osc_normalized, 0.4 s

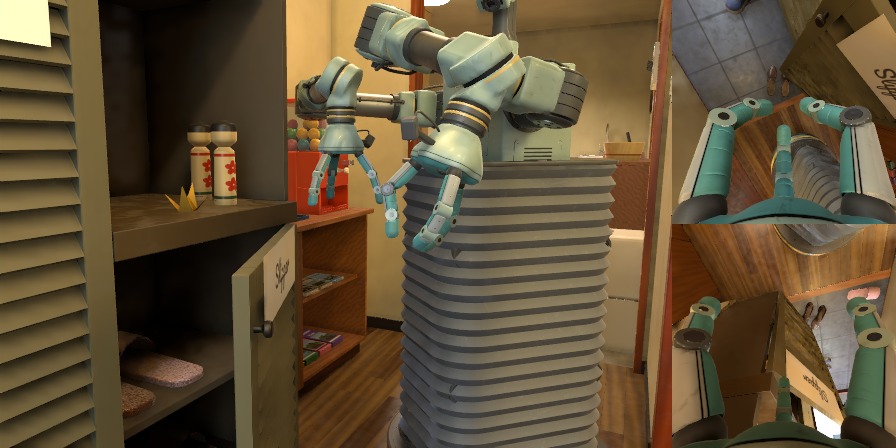R 423 39 884, 0 0 -100, 0 100 0, 142, tips 0 -82 147, 71 41 147, -71 41 147. L 460 489 873, 42 1 -91, 74 -59 33, 34, tips 0 29 146, 20 -12 146, -20 -11 146. Camera 757 1133 993, -28 -95 -14, -96 28 0

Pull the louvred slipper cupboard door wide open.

[-0.036, -0.031, 0.005, 0.000, 0.000, 0.000, -1.00, 0.000, 0.000, 0.000, 0.000, 0.000, 0.000, 0.000, 0.000, 0.000, 0.253, -0.032, -0.128, -0.069, -0.272, 0.335, 0.56, 0.000, -0.005, 0.013, 0.056, -0.031, 0.025, -0.055, -0.033, 0.023]
